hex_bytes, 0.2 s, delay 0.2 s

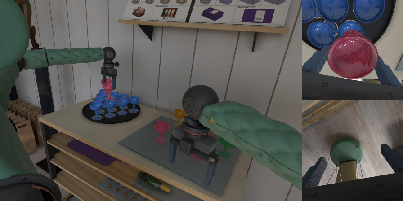R 132 376 430, 0 100 0, 72 0 -69, 110. L -254 382 1190, 0 100 -1, 75 0 -66, 87. Base. Camera 611, 2 37 93, 100 -6 0

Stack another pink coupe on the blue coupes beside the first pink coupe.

80080080080080080000089360F8157FE8027F03D5800800800
